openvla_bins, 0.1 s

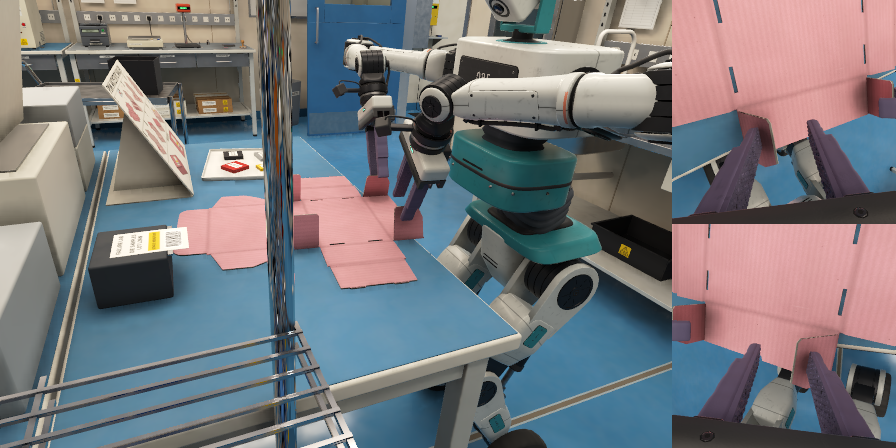R 101 -117 1041, 7 100 -1, -21 2 98, 50. L 136 -42 896, -12 59 80, -18 -80 57, 50. Base. Camera 431, 3 -89 -45

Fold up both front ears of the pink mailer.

129 136 125 124 128 127 100 127 130 135 133 127 129 99 128 128 128
